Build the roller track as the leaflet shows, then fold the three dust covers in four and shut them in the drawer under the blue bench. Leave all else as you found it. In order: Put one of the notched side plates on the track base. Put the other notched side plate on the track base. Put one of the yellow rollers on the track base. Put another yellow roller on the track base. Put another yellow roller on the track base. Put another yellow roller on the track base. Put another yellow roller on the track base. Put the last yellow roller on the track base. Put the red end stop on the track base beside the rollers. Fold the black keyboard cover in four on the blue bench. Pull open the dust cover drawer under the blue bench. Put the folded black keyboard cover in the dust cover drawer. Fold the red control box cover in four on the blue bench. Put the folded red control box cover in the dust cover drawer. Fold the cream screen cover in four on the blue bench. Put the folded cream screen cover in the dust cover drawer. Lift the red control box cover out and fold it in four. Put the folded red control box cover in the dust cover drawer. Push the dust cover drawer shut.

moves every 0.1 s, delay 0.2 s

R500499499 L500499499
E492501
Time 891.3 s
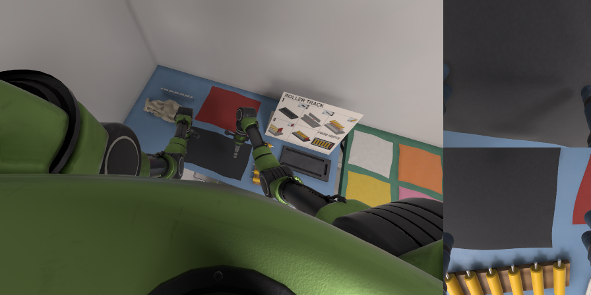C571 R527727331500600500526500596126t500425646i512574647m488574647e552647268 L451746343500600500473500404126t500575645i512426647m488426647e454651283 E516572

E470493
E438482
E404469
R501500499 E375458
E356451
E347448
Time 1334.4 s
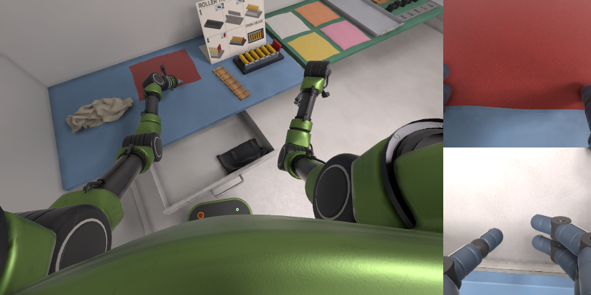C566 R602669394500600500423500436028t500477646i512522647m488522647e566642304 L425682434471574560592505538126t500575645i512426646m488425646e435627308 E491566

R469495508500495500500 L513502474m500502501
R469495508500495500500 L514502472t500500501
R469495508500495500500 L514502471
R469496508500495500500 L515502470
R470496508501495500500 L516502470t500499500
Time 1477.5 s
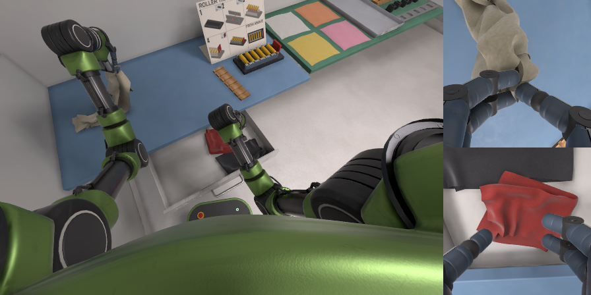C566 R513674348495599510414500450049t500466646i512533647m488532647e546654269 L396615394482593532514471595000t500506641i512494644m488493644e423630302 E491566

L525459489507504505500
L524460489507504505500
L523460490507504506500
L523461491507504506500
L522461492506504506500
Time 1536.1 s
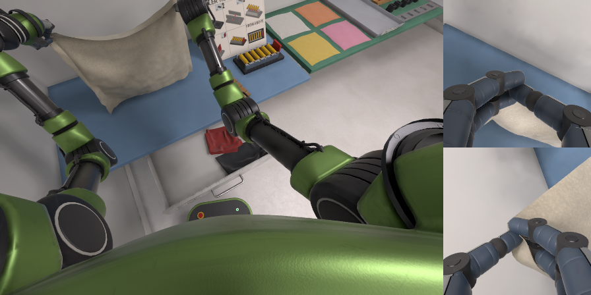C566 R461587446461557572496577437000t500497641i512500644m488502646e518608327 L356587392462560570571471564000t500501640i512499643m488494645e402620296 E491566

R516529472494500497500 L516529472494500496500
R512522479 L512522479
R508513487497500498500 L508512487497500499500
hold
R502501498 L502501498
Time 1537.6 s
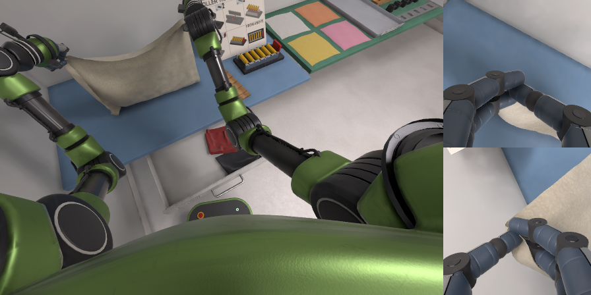C566 R466598435464565567499571430000t500497641i512500644m488502646e521619320 L362598382465568565570473566000t500501640i512499643m488494645e406629289 E491566

R506509490498500499500 L506509490498500499500
R511520481496500498500 L511519482496500498500
R515529474495500498500 L515528474494500497500
R516532471494500497500 L516530471494500496500
R517532470494500497500 L517532470494500496500
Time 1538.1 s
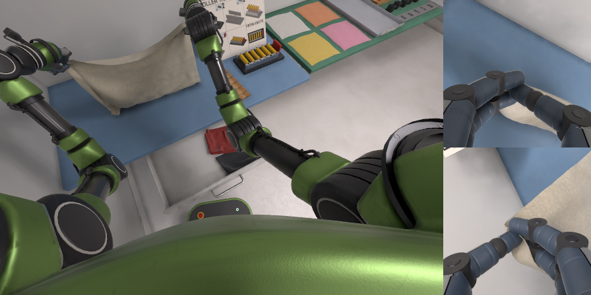C566 R468601432465567565500570428000t500497641i512500644m488502646e522621319 L363602379466569563569473567000t500501640i512499643m488494645e407630287 E491566

R516533470493500496500 L516533470494500496500
R516533471493500496500 L516533471493500497500
R517533471493500496500 L516533471493500497500
R517533471493500497500 L517533471493500497500
R517533470493500497500 L517533470493500496500
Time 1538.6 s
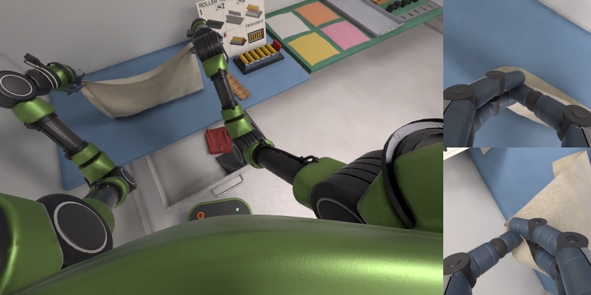C566 R474614421468574560503564423000t500497641i512500644m488502646e526630311 L369615368469576557568476569000t500501640i512499643m488495645e413638279 E491566

R517533470494500497500 L517533470493500496500
R517534470494500497500 L517532470494500496500
R516534470495500497500 L517533470494500497500
R516533471495500497500 L517532471494500497500
R516533471495500497500 L516533471494500497500
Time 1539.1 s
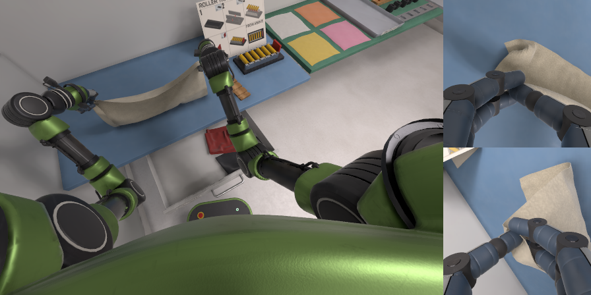C566 R480628410471580553505557418000t500497641i512500644m488502646e531638302 L375628357473582550567479571000t500501640i512499643m488495645e420644270 E491566

R517533471495500497500 L516532471494500497500
R517533470495500497500 L516533470494500497500
R517533470494500497500 L517533470494500497500
R516533470494500498500 L517533470494500497500
R516533471495500498500 L517533471494500497500
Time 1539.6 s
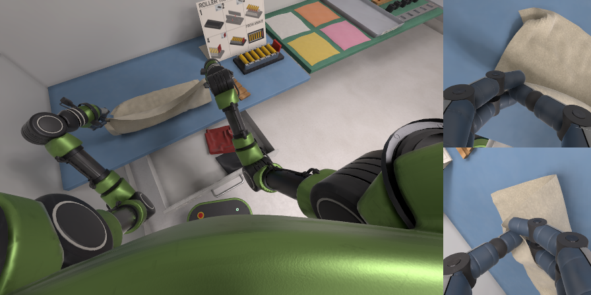C566 R486641399475584548507551414000t500497641i512500644m488502646e537644291 L381641346476587544566481573000t500501640i512499643m488495645e428649259 E491566

R516534471495500497500 L516533471494500497500
R517533471495500497500 L516533471494500497500
R516533471494500497500 L516533470494500497500
R516533471494500497500 L516533470494500497500
R516532471495500497500 L516532471494500497500
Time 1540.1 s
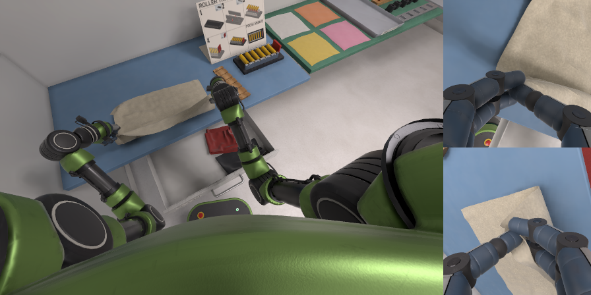C566 R492654388478588542509545411000t500497641i512500644m488502646e543649280 L387655335480591537566484574000t500501640i512499643m488495645e438652249 E491566

R515531472495500497500 L515530473494500497500
R514527475496500498500 L514526475495500497500
R512523478496500498500 L512523478496500498500
R511519480497500498500 L511519480496500498500
R510517482497500498500 L510517481
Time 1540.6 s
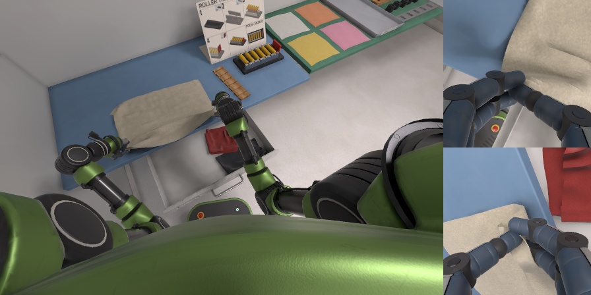C566 R496667374480591536511538408000t500497641i512500644m488502646e547652267 L391667320483594530565487575000t500501640i512499643m488495645e446653236 E491566

R510516482497500498500 L510515482497500498500
R509516483497500499500 L510515483497500498500
R509515483497500499500 L510515483
R509514484497500499500 L509514484497500499500
R507510488 L506510488
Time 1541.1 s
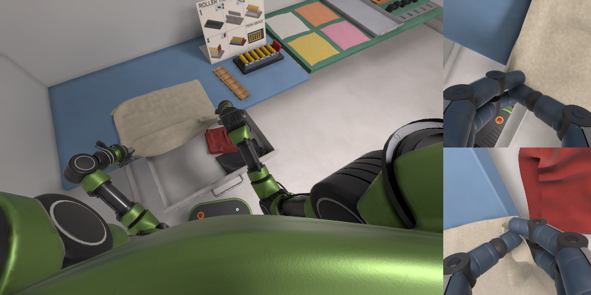C566 R499674367482593532512534407000t500497641i512500644m488502646e550653260 L395674313486595526564489576000t500501640i512499643m488495645e452652231 E491566

hold
R502502496 L502502497
hold
L501500499
hold
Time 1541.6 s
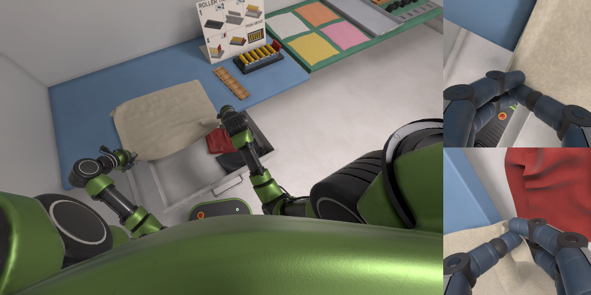C566 R501677363483594530512532406000t500497641i512500644m488502646e552653257 L397677309486596524564490576000t500501640i512499643m488495645e455652228 E491566

hold
hold
R500500500 L500500499
R499500500 L499500499
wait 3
R501500499t500521487
R501501499t500515492i500488494m500486492 L501500499t500489494i500508496m500513494
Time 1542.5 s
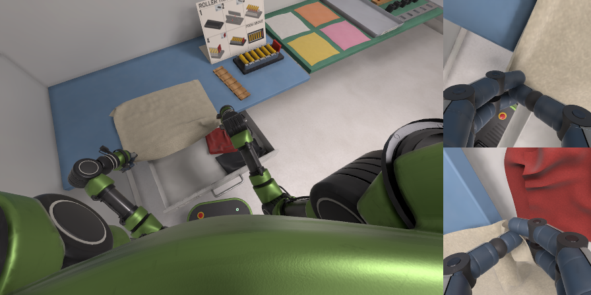C566 R501678363483594530512532406000t500497641i512500644m488502646e552653257 L397678309486596524564490576000t500501640i512499643m488495645e455652228 E491566

Rt500500499i500503500m500500498 Lt500503501i500497501m500501499
R500501499t500492503i500510502m500508500 L501501499t500512505i500489503m500493501
R500501499t500484504i500516502m500515501 Lt500518505i500486503m500487502
Rt500487505i500512502m500511501 L500501500t500514505i500491503m500490502
R501501500t500488502i500512501m500511501 L500501500t500511501i500490501m500491501
R501501500t500496500i500505500m500504500 L500501500t500504500i500495500m500496500
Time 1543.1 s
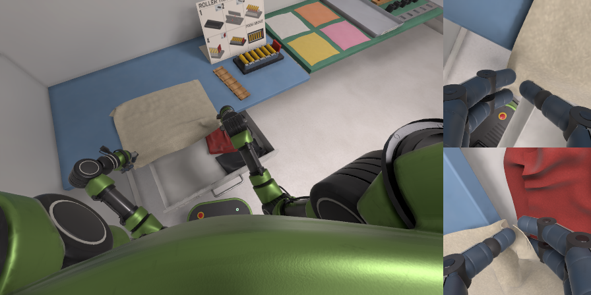C566 R501678363483594530512532406009t500487645i512512646m488512646e552653257 L397678309486596524564490576010t500514645i512488646m488487646e455652228 E491566

R501501500t500494500i500506500m500506500 L500501499t500505500i500493500m500494500
R500501499t500497500i500503500m500503500 L501501499t500502500m500497500
R501500499t500494500i500506500m500506500 Lt500505500i500494500m500494500
R502499499t500497500i500503500m500504500 L500499498t500503500m500497500
R505495499t500496500i500504500m500504500 L499495495t500504500i500496500m500496500
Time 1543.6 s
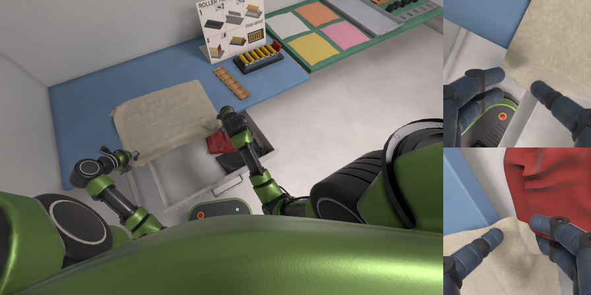C566 R501679363483594530512532406027t500477646i512521647m488521647e552653257 L397679309486596524564490576026t500522646i512479647m488479647e455652228 E491566

R509491499t500497500i500503500m500503500 L499491492t500503500i500497500m500497500
R512487500 L499487489t500503500i500497500m500497500
R514484500t500498500i500503500m500503500 L498484488t500503500i500497500m500497500
R514483501i500502500m500502500 L497483489
R512483503 L496483492500499500500
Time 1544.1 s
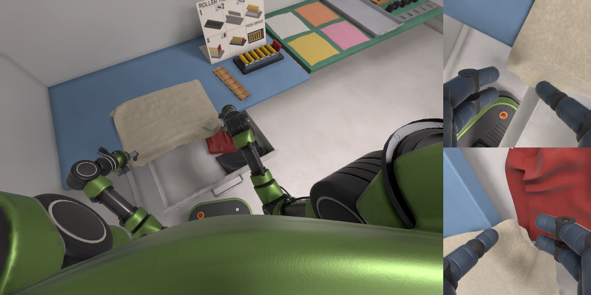C566 R504676363483594530512532406037t500472646i512526647m488526647e553653256 L397676307486596524564490576037t500528646i512474647m488474647e456652228 E491566

R506483508498499499500 L493483500499496498500
R499483513496499497500 L489483508498493497500
R493483517495499496500 L485483516497491496500
R490483520494499496500 L483484521497489496500
R488483522494499496500 L483484523497489496500
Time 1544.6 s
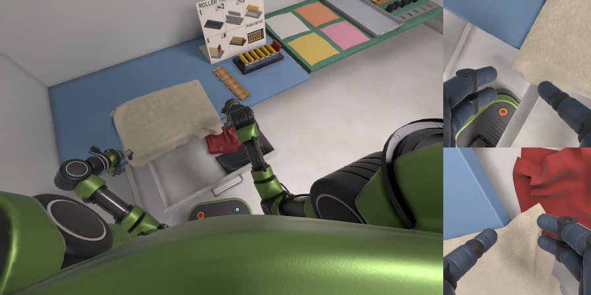C566 R507673364485595528513530405040t500471646i512528647m488528647e551656257 L394673305487597523561490578040t500529646i512472647m488472647e453655229 E491566

R488483522493499496500 L483483524497488496500
R488483522493498496500 L483483524497489495500
R488483522493498496500 L483483525497488495500
R487483522493499496500 L483484525497489495500
R487485522494499496500 L483485525497488496500
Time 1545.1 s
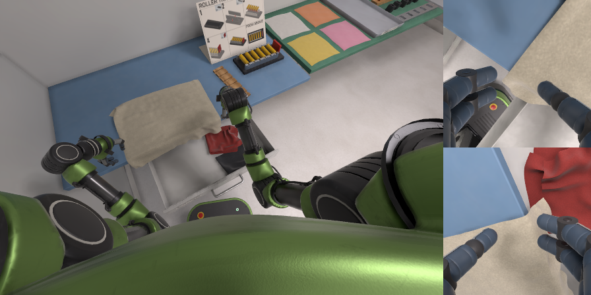C566 R502664375490598519516520404040t500471646i512528647m488528647e544650274 L387664315490598516547490587040t500529646i512472647m488472647e442653239 E491566

R486489521494499497500 L484488525497487496500
R485494520495498497500 L485492525497485497500
R484498520495498498500 L485495526497484497500
R483500519496498498500 L486497526497484497500
R483501519496498498500 L486498527496484497500
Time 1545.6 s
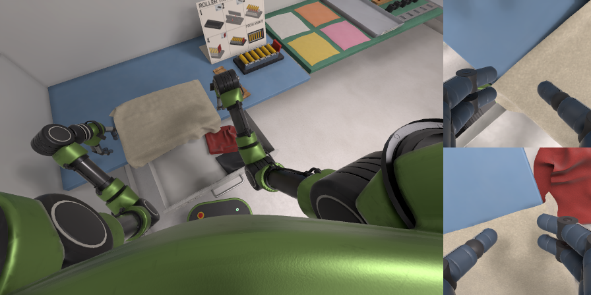C566 R499659386494599511518511402040t500471646i512528647m488528647e539644292 L382659329494599510531492595040t500529646i512472647m488472647e433650254 E491566

R483502519496498498500 L486498527496484497500
R483502519496498498500 L486499527496483497500
R483502519496498498500 L486499526497483497500
R483502519496498497500 L487499526497483497500
R484502518496498497500 L487498525497484498500
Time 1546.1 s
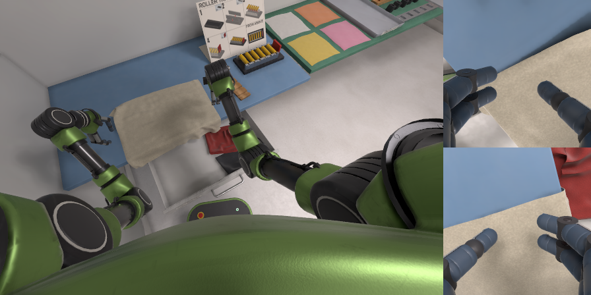C566 R492660394497600504521505402040t500471646i512528647m488528647e533638301 L376659340497600504510497599040t500529646i512472647m488472647e426647263 E491566

R488501513 L491498518498488498500
hold
hold
hold
hold
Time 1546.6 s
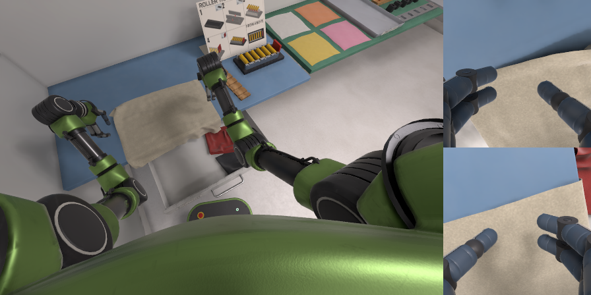C566 R487661399500600500523500403040t500471646i512528647m488528647e528632309 L373659347500600500492500600040t500529646i512472647m488472647e422644270 E491566

hold
R499507501500499500500 L503507503499498500500
R497514503499498500500 L504514506499496500500
R496519503499497500500 L506520508499494500500
R495521504498497500500 L507522509499493500500
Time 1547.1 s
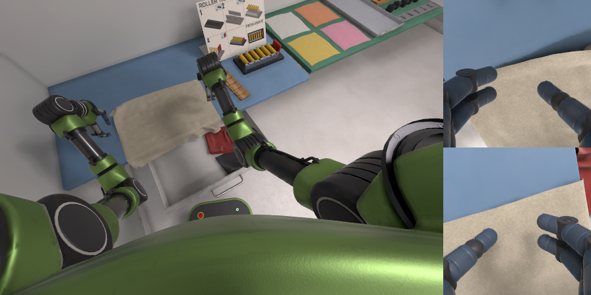C566 R486662400500600500524500403040t500471646i512528647m488528647e528632309 L373659348500600500491500600040t500529646i512472647m488472647e422644271 E491566

R495521504499497500500 L508523509499493500500
R495521504499497500500 L508523509499493501500
R497519502 L507522508499494501500
R499517501 L505520507499495501500
R500515499 L503518504
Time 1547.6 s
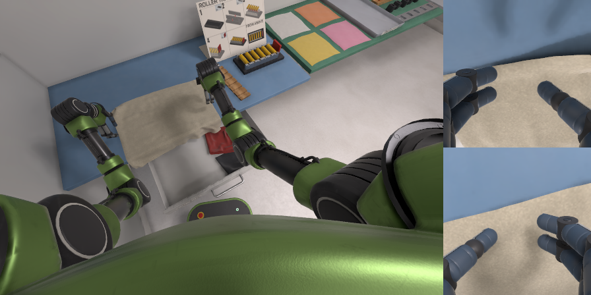C566 R484670402501600498528498404040t500471646i512528647m488528647e528631310 L375668352500600498482502598040t500529646i512472647m488472647e424645270 E491566

R501514499 L502516501500498500500
R501513499 L502515499
R501512499 L502514499
R501510499 L501512499
R501507499 L501510500
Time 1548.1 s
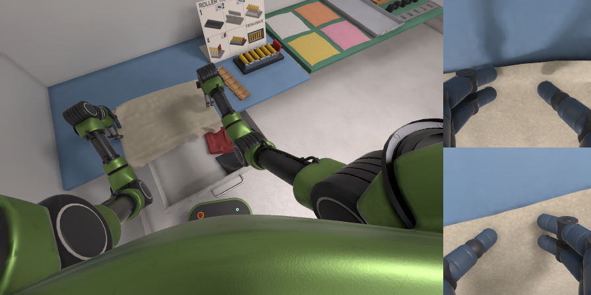C566 R484676402501600498528498404040t500471646i512528647m488528647e528631310 L376675353500600497478503598040t500529646i512472647m488472647e426645269 E491566

R501505500 L501507500
R501504499 L501505499
R501503499 L501503499
R501503499 L501502499
L501502499
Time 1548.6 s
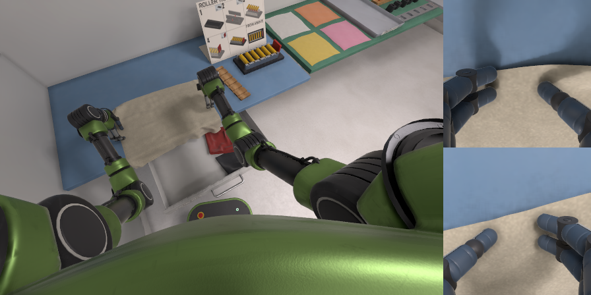C566 R484679402501600498528498404040t500471646i512528647m488528647e528632309 L376679353500600497478503598040t500529646i512472647m488472647e427646268 E491566

hold
hold
Rt500503499i500497499m500497499 Lt500497499i500503499m500503499
Rt500507499i500495499m500495499 Lt500492498i500506499m500507498
Rt500510497i500492498m500492498 Lt500487497i500509498m500510498
Rt500499500i500500501m500500501 Lt500488497i500509498m500509498
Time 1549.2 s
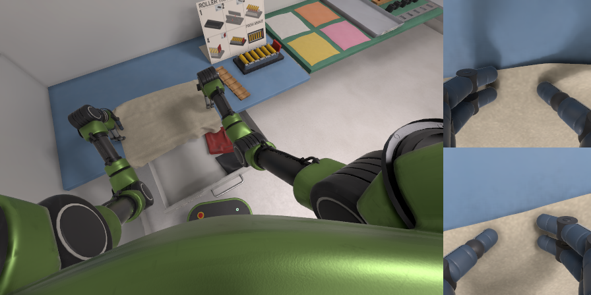C566 R483680402500600498528498404037t500473645i512527646m488527646e528632310 L376680354500600498478502598038t500528645i512473646m488473646e427646269 E491566

Rt500499501i500500501m500500501 Lt500488497i500510498m500510498
Rt500502500i500498500m500498500 Lt500495499i500506499m500506499
Rt500506499i500495499m500495499 Lt500499501i500502500m500503500
Rt500510498i500492498m500492498 Lt500502502i500499501m500500501
Rt500510497i500491498m500491498 Lt500505502i500497501m500496501
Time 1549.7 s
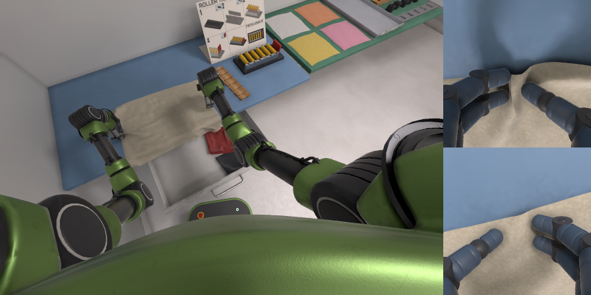C566 R483680402501600498528498404027t500478644i512522646m488522646e528632309 L376680353500600497478503598010t500513642i512485644m488486644e427646268 E491566

Rt500506499i500495499m500495499 Lt500508503i500494502m500494502
Rt500501500i500498500m500498500 Lt500509503i500494502m500493502
Rt500498502i500500501 Lt500508502
Rt500497502i500501501m500501501 Lt500507502
Ri500501501 Lt500504501i500501500m500501500
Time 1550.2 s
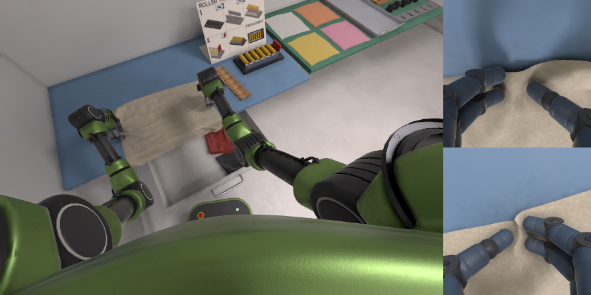C566 R482683403501600498528498404010t500488642i512514645m488514645e526634311 L374682355500600498479502598023t500519645i512479646m488480646e425649270 E491566

Rt500496501i500503501m500503501 Lt500499500i500502499
Rt500494502i500504501m500504501 Lt500494499i500505499m500505499
Rt500494502i500505501m500504501 Lt500490497i500507498m500507498
Rt500494502m500503501 Lm500507498
Rt500494501 Lt500496499m500504499
